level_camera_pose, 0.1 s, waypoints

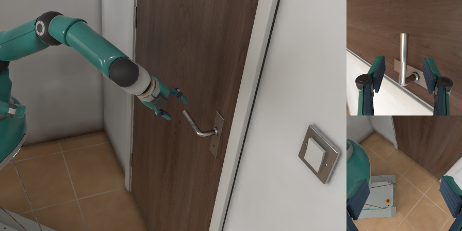R -318 549 719, 30 63 72, 92 2 -40, 96. L 63 707 962, 59 70 41, 65 -71 28, 55. Camera 1779, 5 61 79, 100 -8 0
R420637430530563572592502460096 L516677490559570541565429528055

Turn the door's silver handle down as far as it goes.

L518679492558571541565430529055
